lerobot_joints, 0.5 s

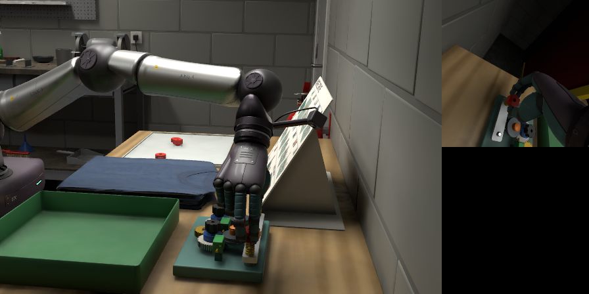R joints 9 65 -28 31 -11 79 81, 696 -298 84, 1 0 -100, -16 -99 0, 23, tips 14 28 124, 24 65 125, 7 67 126, -9 41 57, -21 41 51. Torso joints 565. Base. Camera 734 -1094 412, -11 97 -24, 99 12 2
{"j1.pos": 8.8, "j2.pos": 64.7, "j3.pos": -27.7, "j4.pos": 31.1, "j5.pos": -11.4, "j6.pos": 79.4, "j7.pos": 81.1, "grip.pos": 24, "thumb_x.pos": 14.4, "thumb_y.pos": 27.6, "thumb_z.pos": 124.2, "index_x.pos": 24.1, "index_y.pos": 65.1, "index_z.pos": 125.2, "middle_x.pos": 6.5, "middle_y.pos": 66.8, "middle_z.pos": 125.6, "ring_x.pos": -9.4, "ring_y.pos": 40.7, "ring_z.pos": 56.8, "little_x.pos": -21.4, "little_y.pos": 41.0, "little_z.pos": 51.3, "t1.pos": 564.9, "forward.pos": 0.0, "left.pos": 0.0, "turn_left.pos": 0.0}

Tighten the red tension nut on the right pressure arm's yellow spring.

{"j1.pos": 9.8, "j2.pos": 67.7, "j3.pos": -28.1, "j4.pos": 25.0, "j5.pos": -10.9, "j6.pos": 85.4, "j7.pos": 84.1, "grip.pos": 9, "thumb_x.pos": 16.0, "thumb_y.pos": 36.6, "thumb_z.pos": 122.2, "index_x.pos": 23.2, "index_y.pos": 61.0, "index_z.pos": 124.6, "middle_x.pos": 6.4, "middle_y.pos": 61.4, "middle_z.pos": 124.0, "ring_x.pos": -10.3, "ring_y.pos": 42.4, "ring_z.pos": 55.7, "little_x.pos": -21.1, "little_y.pos": 41.0, "little_z.pos": 51.2, "t1.pos": 565.0, "forward.pos": 0.1, "left.pos": 0.1, "turn_left.pos": 0.0}
